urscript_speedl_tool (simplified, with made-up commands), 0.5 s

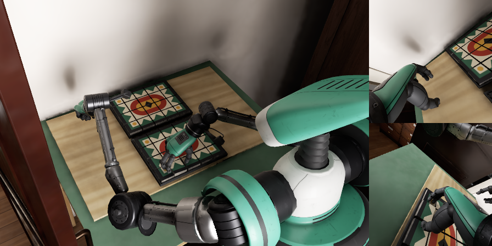R 47 1026 774, -2 100 0, -86 -2 -51, 58, tips 15 10 124, 24 83 126, 6 83 125, -10 40 62, -21 39 57. L -245 957 888, 0 100 0, 52 0 -85, 57, tips 15 -10 124, 24 -82 125, 6 -83 125, -10 -40 66, -22 -39 59. Base. Camera 1070, 5 72 69, 100 -7 0

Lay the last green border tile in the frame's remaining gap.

right: speedl(in_tool([-0.004, -0.036, -0.052, 0.00, 0.00, 0.00]), a=5)
right: rq_move(102)
right: set_thumb([-0.002, 0.006, 0.001])
right: set_index([0.000, 0.000, 0.000])
right: set_middle([0.000, 0.000, 0.000])
right: set_ring([0.000, -0.002, 0.003])
right: set_little([-0.001, 0.000, 0.002])
left: speedl(in_tool([0.000, 0.000, 0.000, 0.00, 0.00, 0.00]), a=5)
left: rq_move(103)
left: set_thumb([0.000, 0.000, 0.000])
left: set_index([0.000, 0.000, 0.000])
left: set_middle([0.000, 0.000, 0.000])
left: set_ring([0.000, 0.000, 0.000])
left: set_little([0.000, 0.000, 0.000])
set_base([0.000, 0.000, 0.000])
